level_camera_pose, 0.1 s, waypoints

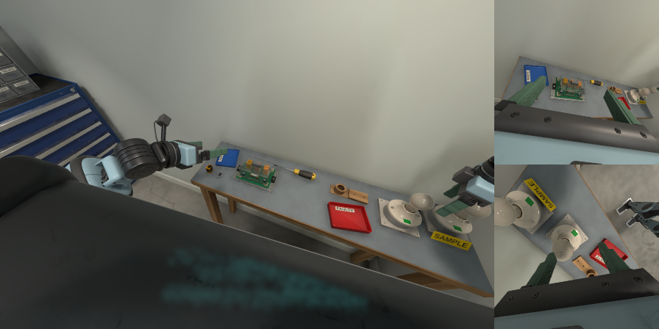R 580 432 231, 0 100 0, -76 0 -65, 80. L -117 361 387, 61 44 66, 79 -27 -55, 110. Base. Camera 641, 0 75 66, 100 0 0
R645608308500600500424500435080 L471590347561544566579473445110 B500500500

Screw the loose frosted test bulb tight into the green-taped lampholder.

done
